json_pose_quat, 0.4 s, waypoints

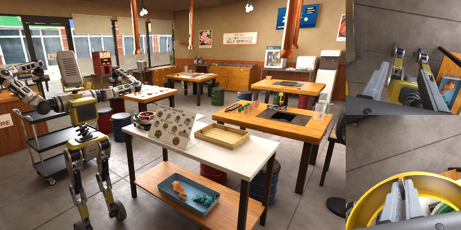R 284 -462 368, 32 -1 -95, -1 -100 0, 7. L 313 140 456, 0 0 -100, 0 -100 0, 46. Base. Camera -1605 570 798, 68 -65 -33, -70 -71 -3
{"right": {"position": [0.284, -0.462, 0.368], "rotation": [0.003, 0.987, -0.005, 0.160], "gripper": 0.007}, "left": {"position": [0.313, 0.140, 0.456], "rotation": [0.002, 1.000, 0.002, 0.002], "gripper": 0.046}, "base": [0.000, 0.000, 0.000]}

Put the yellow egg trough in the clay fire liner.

{"right": {"position": [0.284, -0.463, 0.368], "rotation": [0.003, 0.987, -0.005, 0.159], "gripper": 0.000}, "left": {"position": [0.314, 0.138, 0.456]}, "base": [0.098, -0.010, -0.219]}
